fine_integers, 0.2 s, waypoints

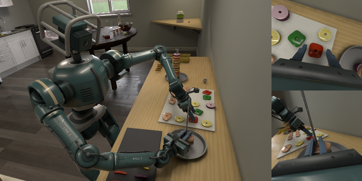R 545 163 79, 16 99 0, 99 -16 0, 14. L 507 350 49, 47 18 -86, 37 -93 0, 66. Base. Camera 764 -464 704, -56 67 -50, 80 60 -9
54518,16347,7867,-13309,-11297,-13192,1419,50735,35016,4925,-28915,-5600,-7804,6592,0,0,0

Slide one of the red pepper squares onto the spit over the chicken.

54599,16312,6559,-13498,-11373,-13113,1421,50941,35109,4726,-28931,-5604,-7768,6592,-9,1,1
